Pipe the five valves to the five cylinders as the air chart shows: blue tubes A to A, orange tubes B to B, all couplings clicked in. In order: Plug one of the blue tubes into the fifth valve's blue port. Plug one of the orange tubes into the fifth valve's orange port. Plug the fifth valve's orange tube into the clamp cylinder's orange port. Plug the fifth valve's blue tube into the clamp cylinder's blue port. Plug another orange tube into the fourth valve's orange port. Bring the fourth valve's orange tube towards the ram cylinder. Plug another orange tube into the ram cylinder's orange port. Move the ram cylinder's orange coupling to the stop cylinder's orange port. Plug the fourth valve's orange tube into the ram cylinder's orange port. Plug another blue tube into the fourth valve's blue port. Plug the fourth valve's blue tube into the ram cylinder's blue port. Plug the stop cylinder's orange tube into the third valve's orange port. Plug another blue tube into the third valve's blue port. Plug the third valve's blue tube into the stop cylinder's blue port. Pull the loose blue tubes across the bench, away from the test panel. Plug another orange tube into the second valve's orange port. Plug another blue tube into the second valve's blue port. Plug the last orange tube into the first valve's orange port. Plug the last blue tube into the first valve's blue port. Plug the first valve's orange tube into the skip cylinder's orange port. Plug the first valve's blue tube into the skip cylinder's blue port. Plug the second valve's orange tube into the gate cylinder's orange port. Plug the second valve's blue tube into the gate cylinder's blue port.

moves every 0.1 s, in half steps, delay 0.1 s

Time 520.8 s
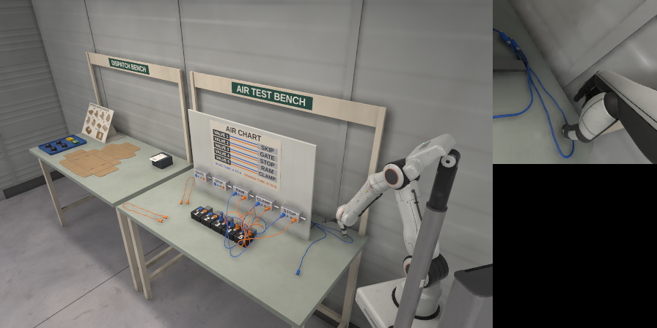C528 R626794619521596520519476595045t521521677i521613678m509562606r486557594l470556585e636656520

R498506483
R497506473
R495504467t501494501
R494504460t501493501
R490504450t501491501
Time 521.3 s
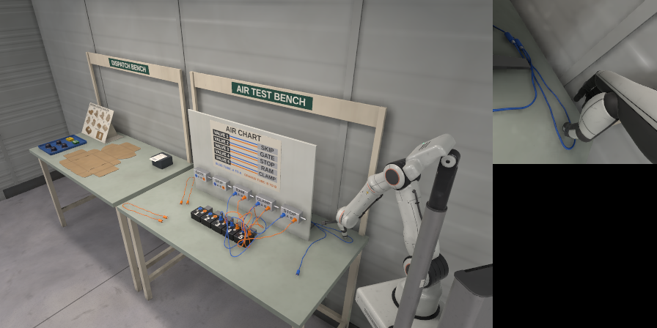C528 R625795614521596520519476595041t521525676i521613678m509562606r486557594l470556585e635655518

R487504442
R480504438t501490500
R479506436
R480506435t501491500
R480506438t502491501
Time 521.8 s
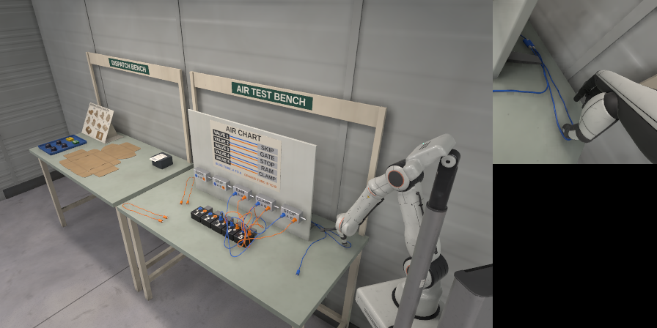C528 R620794600521596520519476595044t521521676i521613678m509562606r486557594l470556585e634652510

R479506436
R479506436
R479506436
R470506436
R460506436t502491500
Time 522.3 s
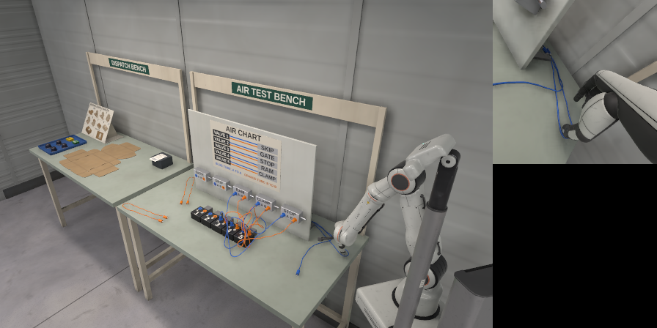C528 R613794584521596520520475595045t521521677i521613678m509562606r486557594l470556585e632650503

R455506436
R455506433t497486500
R456506432t495483500
R456504432496498498500t493480500
R456504432t492475501
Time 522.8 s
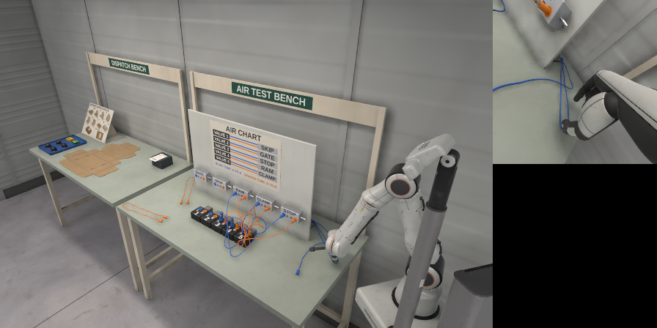C528 R600795569521595522520474594035t527531676i521613678m509562606r486557594l470556585e626650496

R455504433t496483500
R453506437
R452506439t502493500
R452506439t504495501
R453506440t505497501
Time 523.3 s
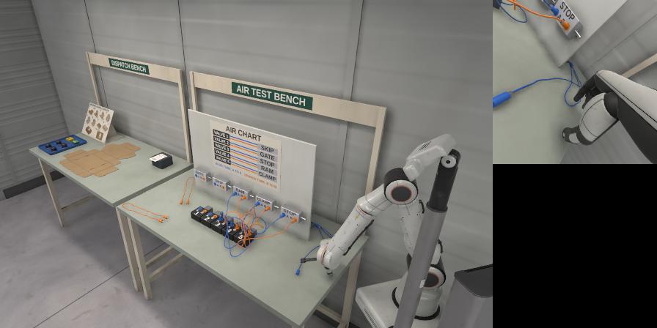C528 R587794551521595521519475595052t516514676i521613678m509562606r486557594l470556585e621651490

R453506443t506497501
R455506449t507497501
R454506450t507497501
R452506452t507497500
R454506450t507496500
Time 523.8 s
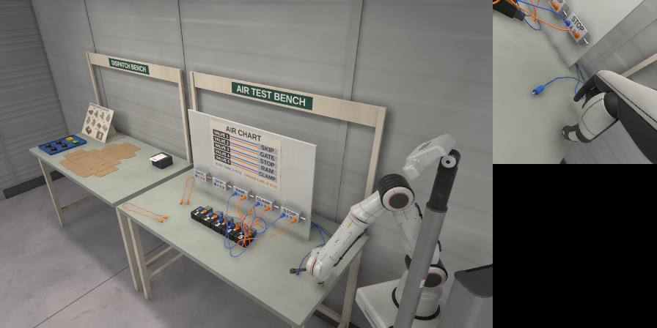C528 R574794537522596520519476595047t519519677i521613678m509562606r486557594l470556585e614653484

R454506450
R454506450
R454504450
R454506450
R454506450
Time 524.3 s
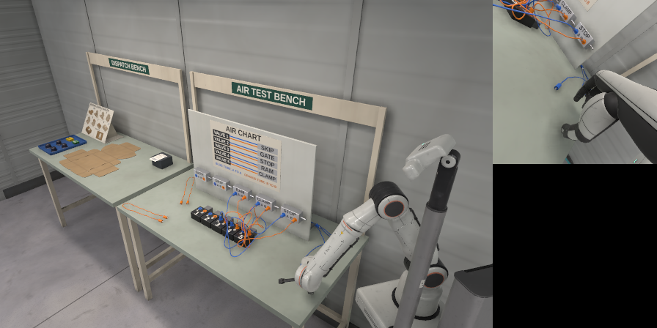C528 R561794524521596520519476595045t523520677i521613678m509562606r486557594l470556585e607657478

R454506450
R454506450t502493501
R455506452
R458506455t501493501
R474504470
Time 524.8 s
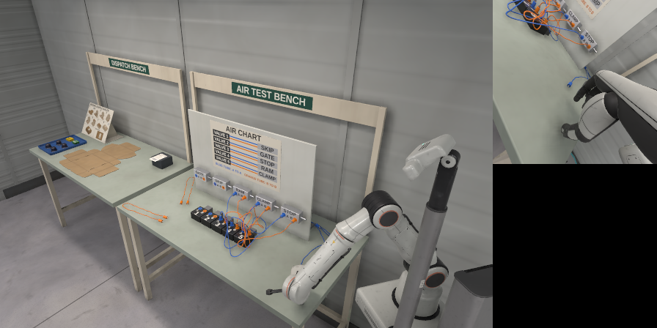C528 R548794511522596520519476595045t523521677i521613678m509562606r486557594l470556585e600662473

R492500488501500502500t502492500
R505486503
R509468508
R508452506t498502500
R507448505t498505500
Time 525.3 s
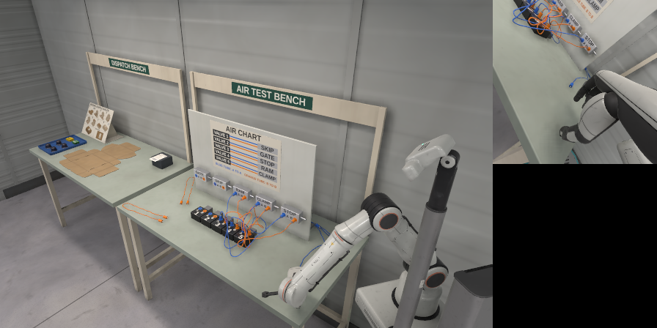C528 R546791508521596520519476595052t524514677i521613678m509562606r486557594l470556585e601662471

R505466503t498506500
R503488503
hold
hold
hold
